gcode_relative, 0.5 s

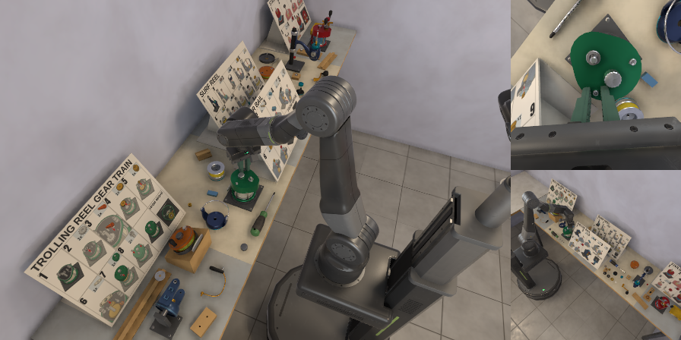R 473 -161 916, 0 0 -100, 62 79 0, 14. Base. Camera 151 523 1822, 24 -59 -77, -92 -38 0

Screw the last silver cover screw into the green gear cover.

G91 G1 X0.5 Y0.5 Z0.4 A0.0 B0.0 C0.0 S0.1
